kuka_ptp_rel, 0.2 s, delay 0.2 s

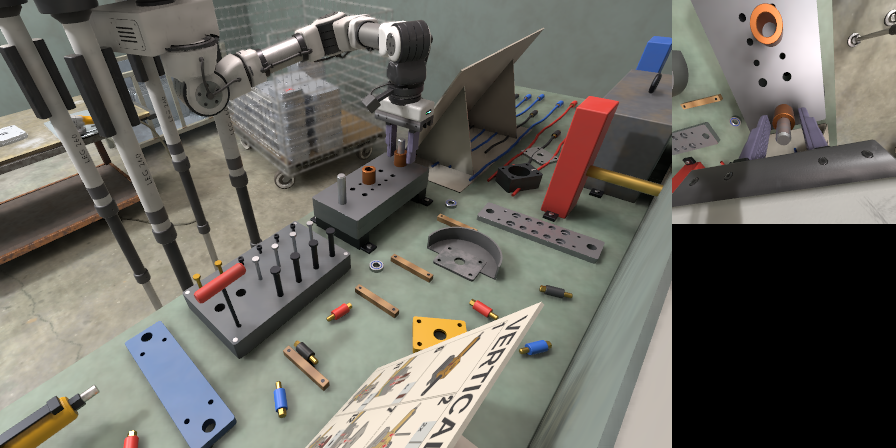R joints -63 100 80 105 78 97 61, 715 79 950, 0 0 -100, -97 25 0, 40. Torso joints 578. Base. Camera 964 -620 1343, -41 67 -62, 87 48 -5

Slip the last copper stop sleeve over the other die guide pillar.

PTP_REL {A1 0.15, A2 1.18, A3 -1.37, A4 -0.83, A5 -1.40, A6 1.14, A7 0.24}
